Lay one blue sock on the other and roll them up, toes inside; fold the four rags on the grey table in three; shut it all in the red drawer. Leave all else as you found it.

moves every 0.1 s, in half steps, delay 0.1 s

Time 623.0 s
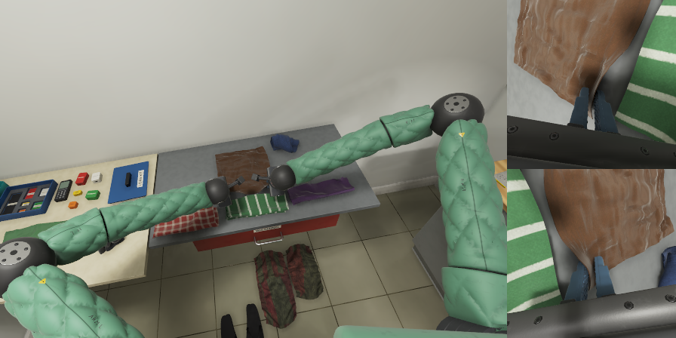C549 R503720419477583550491447584009e628616388 L459720410501583555524554419008e376623298

R501498494482496498507 L501498494481502496507
R503498493482498498500 L504498492481504496500
R503500493481498496500 L504500492481504496500
R503500493481496496500 L504502492481502496500
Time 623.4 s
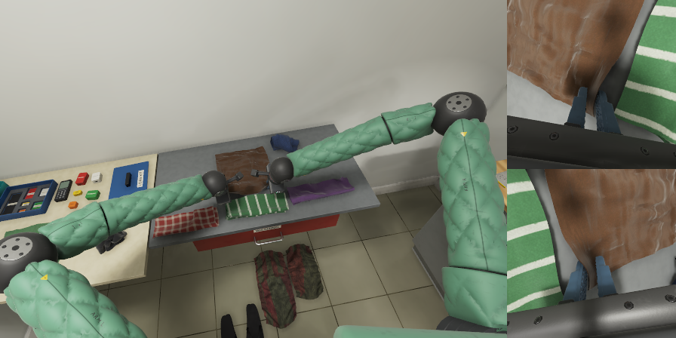C549 R503721418478590538488459591015e628615387 L459721410504590543523541412015e378621300

R502502492479496497505 L502500492478502496505e514504522
R503502491478496496500 L502500492478504496500
R503500491479496494500 L503500493481504496500
R503500491481498496500e489518509 L502500492482502498500
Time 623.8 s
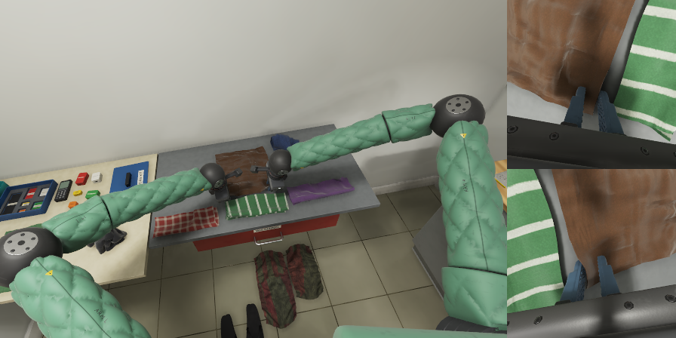C549 R503722417480595522485474595020e629618388 L459721408508596528522525406020e380621302

R503500491482498498500 L503500491482502498500
R502498492483496497500 L504498492483502497500
R503498493483496497504 L502498492483502497504
R503490493486498497500 L501490494486502497500
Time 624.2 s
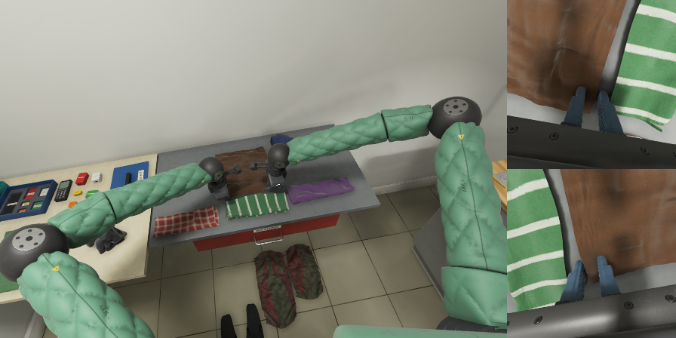C549 R503722416483598508482489598020e629620389 L460722407511598514521511403020e381622305

R502482496489500498508 L502482496489502498504
R501478494492498498500 L504476495492502498500
R502478496493498500506 L502476496492500498506
R501476504496500498500 L499478503
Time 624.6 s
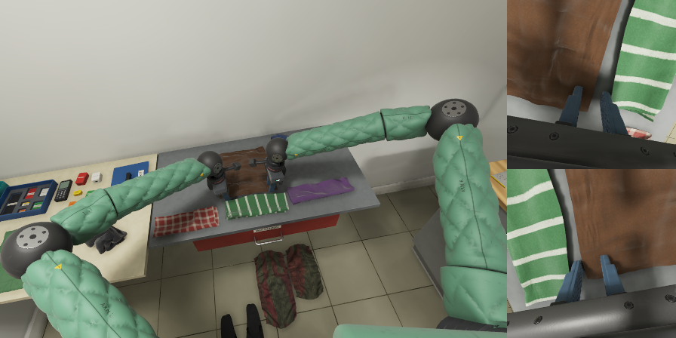C549 R504719415484599499480498598028e629622390 L460719406513599505520502402028e382622306

R501476512499500496505 L498478511498500501505
R500474514 L496474515499500503500
R500474514501500497505 L497472514499500503505e517494518
R500474514501500497500 L499474513e517494518
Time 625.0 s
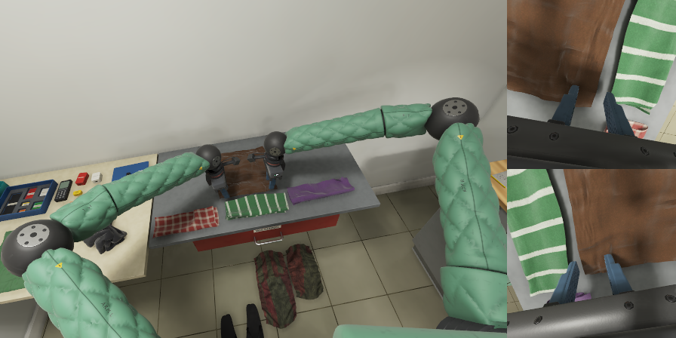C549 R503715417486599497480500598039e628621389 L459715408513599502520500402039e383621307

R499476513501500497500 L497476514
R500484507 L497484507
hold
hold
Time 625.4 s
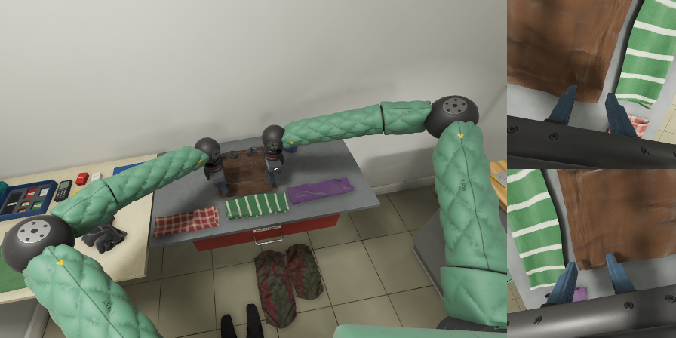C549 R503710420488599497480500598044e627619389 L458710411512599502520499402044e385619308

hold
R496494519502502499503e477506506 L493494522499502503503
R492488542502502499505e467508508 L486488543501502504505
R489486548501502497500 L482488553
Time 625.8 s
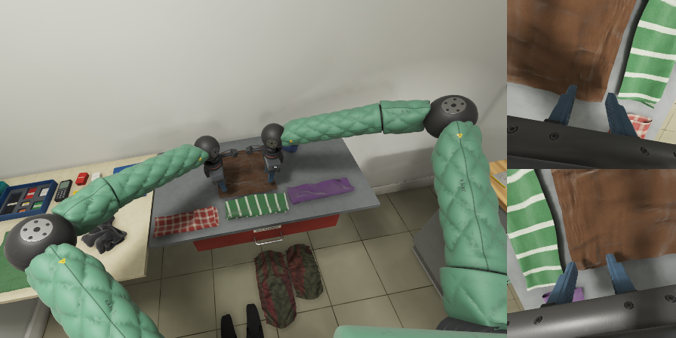C549 R502710423489599498481500598045e626618389 L457710414511599502519500402047e385619309

R489488548501502497503 L481488551499502503503
R489488545502502499500 L483486550499504503500
R491486547502502499500 L483484550
R491484547502502499500 L483486550502502503500e532514541
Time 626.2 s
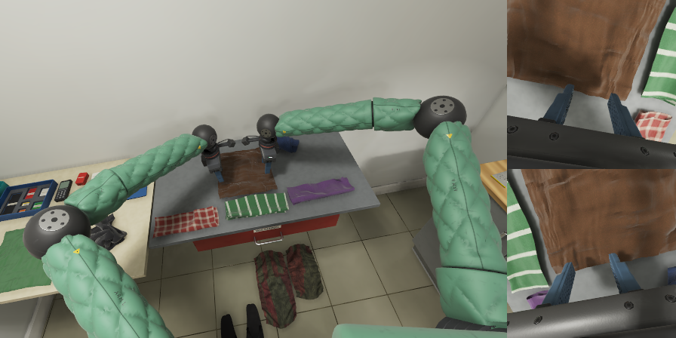C549 R500708434490600498482500598052e620619390 L453708426510600501517499401052e390620315

R491488547502504499500 L484490549502502503500e536512543
R492500546501502497500 L488498547501502504500
R494510545501500497503 L490510543501500504503
R496516544501500497500 L491516544
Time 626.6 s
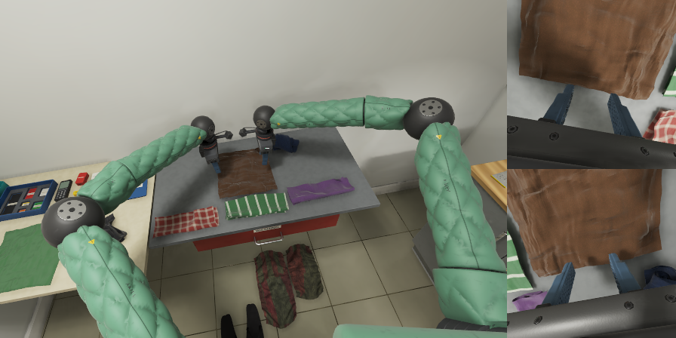C549 R497707444492600498484500599052e614621392 L450707437507600501516500401052e395621321

R497516543502500496500 L493516543499500503500
R494514542e453528509 L492516542501500504500
R498514540502500499500 L492512539501500504500
R499506524502500499500 L496506522
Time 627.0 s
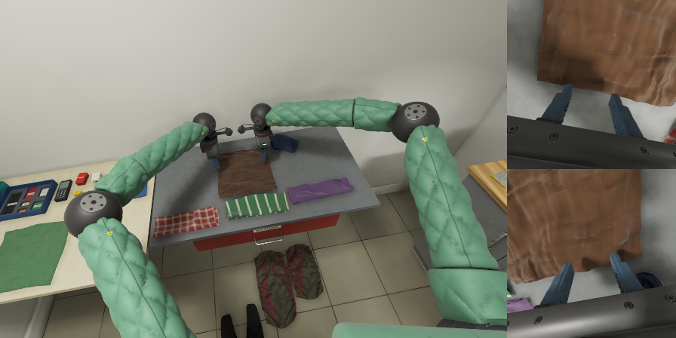C549 R496711455494600499484500599055e608625393 L447712446505600501516500401055e401626328

hold
hold
hold
hold
